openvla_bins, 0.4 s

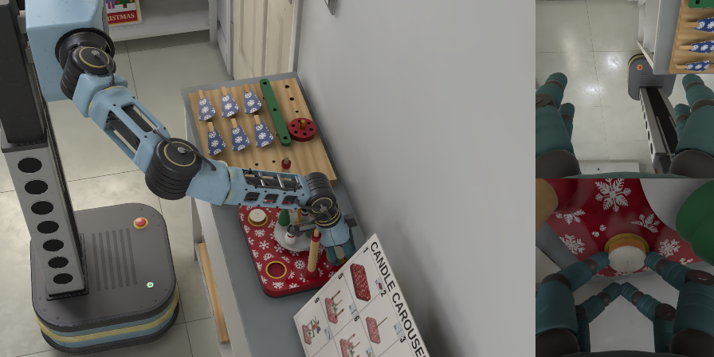R 172 164 1743, 32 60 73, -2 -77 64, 32, tips 19 -21 131, 19 26 131, -19 1 129, -19 -11 129. L -155 -559 1994, -4 65 76, 23 75 -63, 112, tips 19 66 131, 19 -66 131, -19 -66 131, -19 66 131. Base. Camera 1475, 4 -65 -76

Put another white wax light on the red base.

128 128 128 128 128 128 71 128 120 130 128 140 131 128 134 130 128 121 131 128 128 128 128 128 128 255 128 128 128 128 128 128 128 128 128 128 128 128 128 128 128
